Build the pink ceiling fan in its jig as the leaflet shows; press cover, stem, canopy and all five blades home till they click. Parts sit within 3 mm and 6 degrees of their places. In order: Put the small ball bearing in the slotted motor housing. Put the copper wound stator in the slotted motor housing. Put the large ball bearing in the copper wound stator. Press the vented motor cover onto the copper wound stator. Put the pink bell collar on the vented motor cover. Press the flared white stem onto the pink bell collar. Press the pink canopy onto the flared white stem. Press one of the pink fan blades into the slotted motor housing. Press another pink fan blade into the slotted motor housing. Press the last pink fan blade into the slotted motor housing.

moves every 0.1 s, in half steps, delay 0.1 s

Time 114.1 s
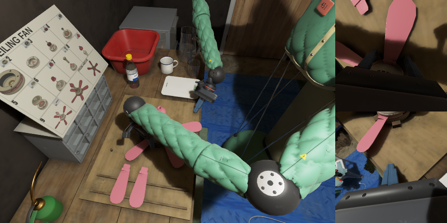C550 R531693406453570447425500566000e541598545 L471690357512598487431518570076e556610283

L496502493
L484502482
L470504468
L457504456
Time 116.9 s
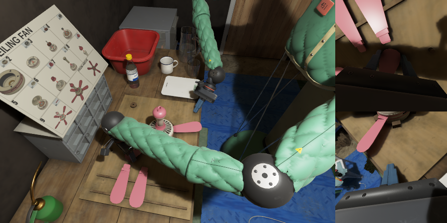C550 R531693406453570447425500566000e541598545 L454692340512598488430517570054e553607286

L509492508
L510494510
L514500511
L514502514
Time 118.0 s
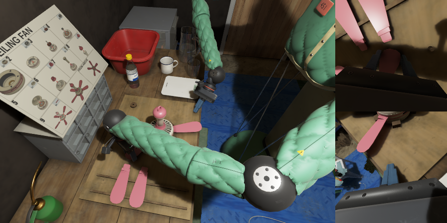C550 R531693406453570447425500566000e541598545 L454691341511598487430517569054e553607285

L494500494
L493500493
R503528503504500496500
hold
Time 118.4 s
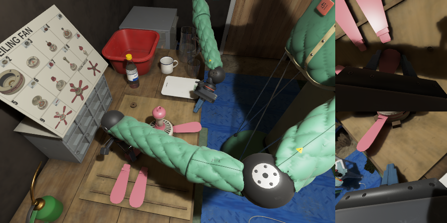C550 R531693406453570447425500566000e541598545 L454691341513598488430517570054e553607286

hold
L500500497
L501500499499502501512
hold
hold
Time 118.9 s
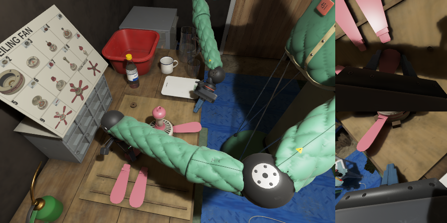C550 R531693406453570447425500566000e541598545 L454691341512598488430517570062e553607286

hold
L503502500
hold
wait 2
L501476499
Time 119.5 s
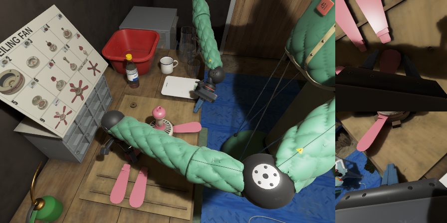C550 R531693406453570447425500566000e541598545 L454691340512598488431517570066e553607285

L501454496500496500492
L497452483503480506500
L494466469506464508500
L491482449509450511500
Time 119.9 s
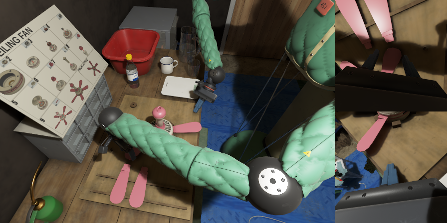C550 R531693406453570447425500566000e541598545 L453682338511599490424515563058e554604282

L489498439509444514500
L487508432506444514500
L489512437504448513500
L493520455504466510500
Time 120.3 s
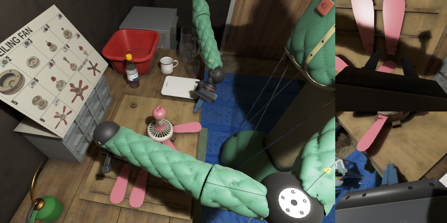C550 R531693406453570447425500566000e541598546 L450682325504600498404504528058e560605274

L497530477503484506500
L498522493500494503500
hold
hold
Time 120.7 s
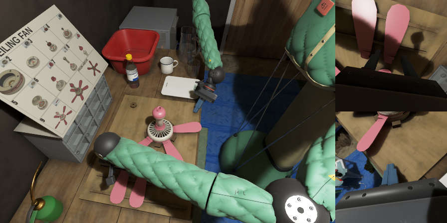C550 R531693406453570447425500566000e541598546 L449686320500600500401500516058e564608272

hold
hold
L504518501
L506536503
L506542503
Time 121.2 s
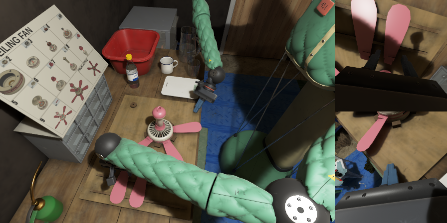C550 R531693406453570447425500566000e541598545 L450688320500600500401500516058e564608272

L501532501
L501518501
hold
hold
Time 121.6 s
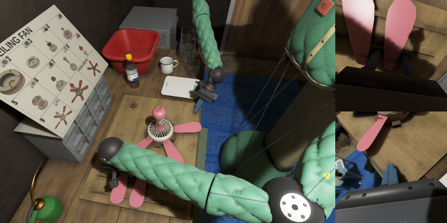C550 R531693406453570447425500566000e541598546 L450694320500600500401500516058e564611274

L503500500500500500460
L501502501500500500460
L500502500500500500460
L500500500500500500490
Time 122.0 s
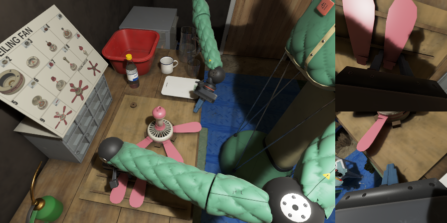C550 R531693406453570447425500566000e541598545 L450694320500600500401500516041e564611273

L501502501500500500490
L501502501500500500490
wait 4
L501476501
L502452507500502500500
L499446535499518499500
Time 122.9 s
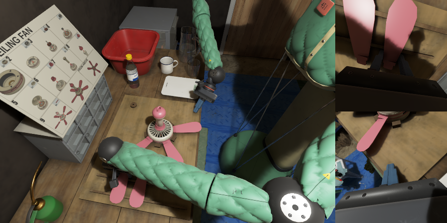C550 R531693406453570447425500566000e541598546 L450692320500600500401500516041e564610273

L501458571499536496500
L500476598497548494500
L499492605499554496500
L498500603497558494500
